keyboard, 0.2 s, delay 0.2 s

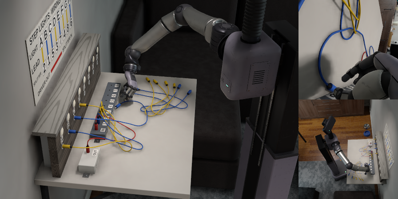R -94 1174 1725, -55 79 -25, 54 12 -83, 6, tips 13 26 104, 13 52 104, 6 37 62, -8 34 55. Base. Camera 1213, 1 57 82, 100 -2 0

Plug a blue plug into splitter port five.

> a1 f11 x3 thumb 0 2 0 index 0 -2 0
